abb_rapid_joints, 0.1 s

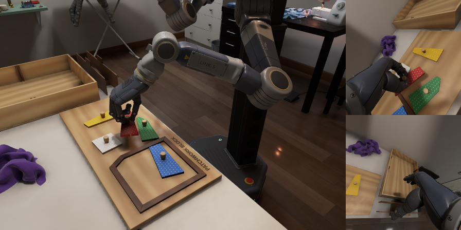R joints -50 85 31 61 -53 -98 7, 582 62 289, 0 0 -100, 100 0 0, 96, tips 15 -12 123, 21 106 124, 4 106 125, -13 107 122, -28 104 102. L joints 69 62 -68 94 57 -74 6, 534 356 83, 0 0 -100, -99 12 0, 10, tips 15 -34 124, 24 -59 126, 7 -59 125, -10 -40 65, -22 -39 59. Torso joints 520. Camera 578 990 506, -23 -80 -56, -96 28 -1
T_ROB_R: MoveAbsJ [-50.0,84.8,31.3,61.5,-52.9,-98.1,7.1], vmax, fine, tool0;
T_ROB_R: g_MoveTo 96.0;
T_ROB_R: Set_thumb [14.9,-12.0,123.1];
T_ROB_R: Set_index [21.1,105.6,124.2];
T_ROB_R: Set_middle [3.9,106.3,125.3];
T_ROB_R: Set_ring [-12.6,106.7,121.6];
T_ROB_R: Set_little [-28.2,104.3,102.2];
T_ROB_L: MoveAbsJ [69.4,62.4,-68.0,93.7,57.2,-74.1,6.4], vmax, fine, tool0;
T_ROB_L: g_MoveTo 9.8;
T_ROB_L: Set_thumb [15.4,-34.2,124.4];
T_ROB_L: Set_index [23.5,-59.4,125.5];
T_ROB_L: Set_middle [6.6,-58.6,125.2];
T_ROB_L: Set_ring [-9.6,-40.2,65.2];
T_ROB_L: Set_little [-21.7,-39.0,58.6];
Set_torso [520.1];

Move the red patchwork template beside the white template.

T_ROB_R: MoveAbsJ [-50.1,84.7,31.3,61.5,-52.9,-98.1,7.1], vmax, fine, tool0;
T_ROB_L: MoveAbsJ [67.3,61.6,-70.2,96.9,55.6,-73.9,9.7], vmax, fine, tool0;
T_ROB_L: g_MoveTo 7.2;
T_ROB_L: Set_thumb [15.3,-35.9,123.9];
T_ROB_L: Set_index [23.9,-59.0,125.4];
T_ROB_L: Set_middle [6.6,-57.4,124.6];
T_ROB_L: Set_ring [-9.7,-40.2,65.1];
T_ROB_L: Set_little [-21.5,-39.0,58.5];
Set_torso [520.9];
